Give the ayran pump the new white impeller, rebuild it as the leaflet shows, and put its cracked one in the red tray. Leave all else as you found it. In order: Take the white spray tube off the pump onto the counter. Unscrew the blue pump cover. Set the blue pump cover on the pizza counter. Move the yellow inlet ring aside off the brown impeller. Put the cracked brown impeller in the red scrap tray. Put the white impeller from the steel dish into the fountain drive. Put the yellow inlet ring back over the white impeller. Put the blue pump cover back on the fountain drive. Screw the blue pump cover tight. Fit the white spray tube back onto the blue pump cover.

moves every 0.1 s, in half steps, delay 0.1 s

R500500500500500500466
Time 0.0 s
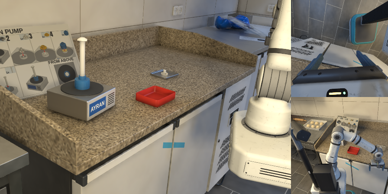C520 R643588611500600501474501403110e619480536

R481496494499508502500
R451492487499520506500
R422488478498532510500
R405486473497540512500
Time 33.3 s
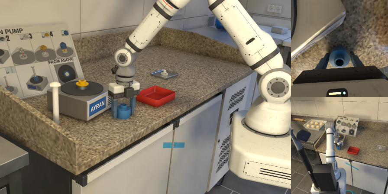C520 R484630540500600500582500557074e543502524

hold
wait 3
R500470500
R500440500
R497418501
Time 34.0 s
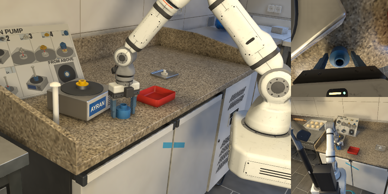C520 R483626540500600500582500557074e546499523

R493416501501498503470
R480426506506496507500
R465438510514494513500
R447444516522490519500
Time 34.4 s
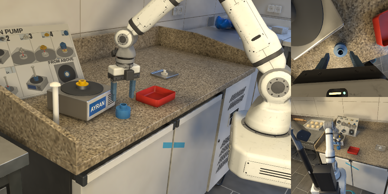C520 R481610541497600503581501558058e553493521

R432446520525488522500
R424450523526488525500
R424456523528488526500
R424464523528486526500
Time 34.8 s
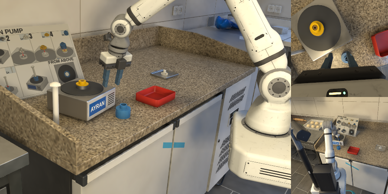C520 R467599545480596520576502565044e554492517

R425468521528486526500
R424476523528488526500
R425480521528488526500
R437490518525488522500
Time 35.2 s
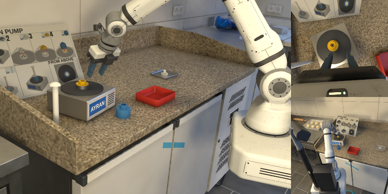C520 R451593550461585536569502572044e551494516

R451500511520490518500
R471522507510494511500
R482542505
R492548503
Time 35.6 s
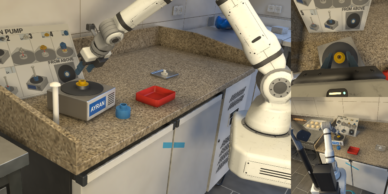C520 R442594552450576542564500576044e547497516

R497540501502500501500
R501522498
R502508501
hold
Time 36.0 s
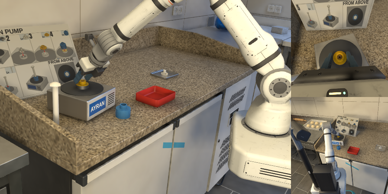C520 R441602552450575542564500577044e543500516

hold
R500498500500500500491
R501496498500500500460
R501496498500500500460
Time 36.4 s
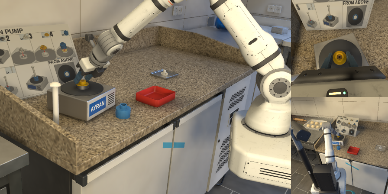C520 R441602552450575542564500577044e543500516

R500498500500500500460
R500500500500500500464
R500500500
hold
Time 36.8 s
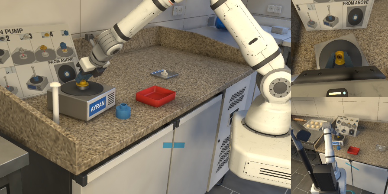C520 R441602552450575542564500577026e543500516

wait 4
R500478500
R499458502
R493458506
R485476515
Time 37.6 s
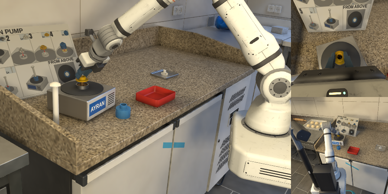C520 R441595553450575542564500577026e545498516

R467494529
R457506538
R458516536
R465522528
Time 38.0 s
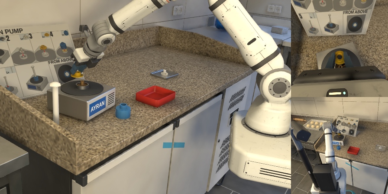C520 R433596559450576542564500577026e540503520

R478530519
R490540509
R497538503
R500526500
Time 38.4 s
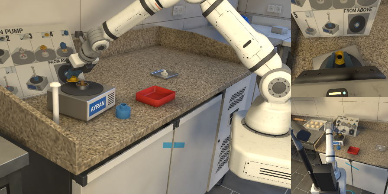C520 R430604562450575542564500577026e535509521

R500512500
hold
hold
R500504500498500499516
hold
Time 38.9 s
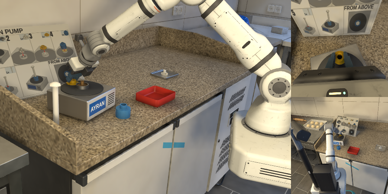C520 R430605562450575542564500577026e535509522

R500504500500500500500
hold
hold
hold
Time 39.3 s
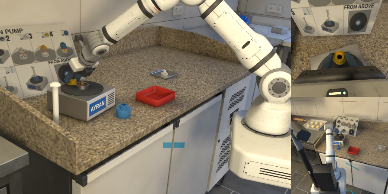C520 R429606562450575542564500577042e535509522

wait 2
R501478498
R503456497500500500490
R513450490
R524460480
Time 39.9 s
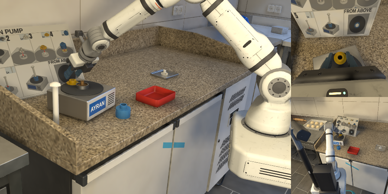C520 R431599561449575542564500577039e538506521

R535464470
R543464462
R541480468
R528502476
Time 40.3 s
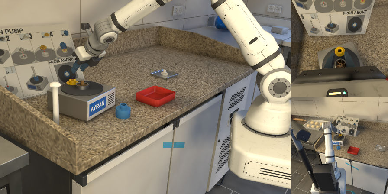C520 R439592554449575542564500577032e545498517

R515530487
R508546493
R505550498
R503540499
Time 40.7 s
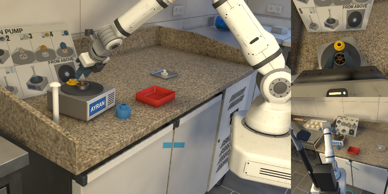C520 R441599552450575542564500577032e545499516

R502522501
R500506500
hold
hold
R500500500500500500468
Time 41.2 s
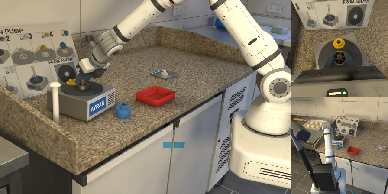C520 R441603552450575542564500577032e542501517

hold
hold
hold
hold
hold
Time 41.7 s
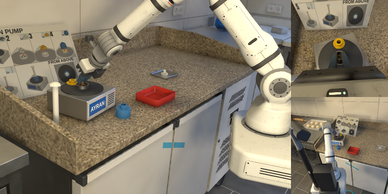C520 R441603552450575542564500577013e542501517

hold
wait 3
R500474500
R502450501
R507444503
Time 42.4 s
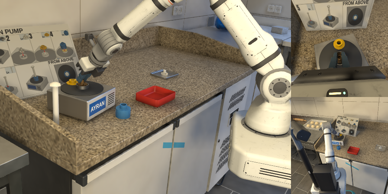C520 R441598552450575542564500577013e545499516

R514458508500502500500
R526478516500506500500
R545494522500508500500
R566508534500512500500
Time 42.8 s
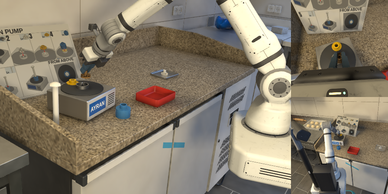C520 R446593555451575544567500574013e550495517

R583516544500516500500
R592520548500518500500
R594522549501518498500
R594524549501518498500
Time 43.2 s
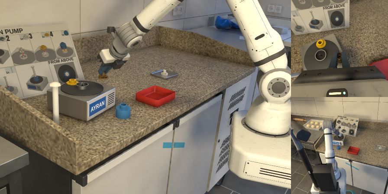C520 R465597565456575549575500566013e557490519

R594524549500518500500
R596524550500516500500
R596522550501516498500
R596522550501518498500
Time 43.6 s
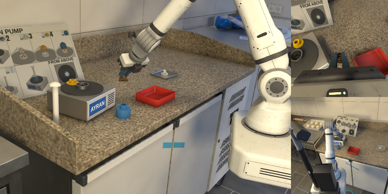C520 R485602576463575554582500557013e564487523

R594522549500518500500
R594522549500518500500
R593522546501518498500
R577520539501514498500
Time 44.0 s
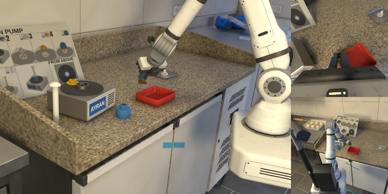C520 R502606585469575558588500547013e568486526

R558520528500512500500
R536526518
R520530509
R509520504
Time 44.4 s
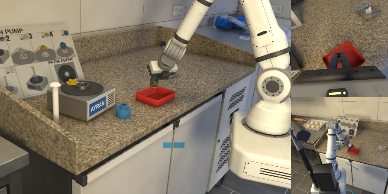C520 R513612590473575560591500541013e568487531

R504508502
hold
R500498500500502500500
hold
